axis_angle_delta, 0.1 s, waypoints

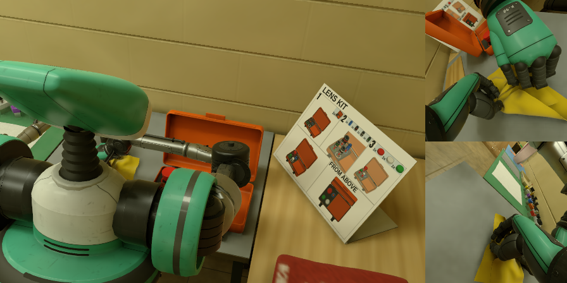R 464 179 15, 15 0 -99, 16 99 2, 6, tips 15 37 123, 21 58 125, 4 58 125, -13 56 122, -28 57 109. L 572 183 17, -1 3 -100, 6 100 3, 5, tips 16 -39 122, 21 -58 124, 4 -59 124, -13 -57 122, -28 -59 109. Base. Camera -478 -336 950, 78 14 -60, 21 -98 5

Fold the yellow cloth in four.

right position: 0.1 -0.1 -0.1; rotation: -0.90 0.37 0.21 0.3; gripper: 0.7; thumb: 0.0 -0.1 0.0; index: 0.0 0.0 0.0; middle: 0.0 0.0 0.0; ring: 0.0 -0.1 0.0; little: 0.0 -0.1 0.0
left position: 0.1 -0.1 -0.1; rotation: -0.31 -0.43 -0.85 0.1; gripper: 0.8; thumb: -0.1 0.3 0.1; index: 0.0 -0.1 0.0; middle: 0.0 0.0 0.0; ring: 0.0 0.0 0.0; little: 0.0 0.0 0.0
base: -0.1 0.0 0.0
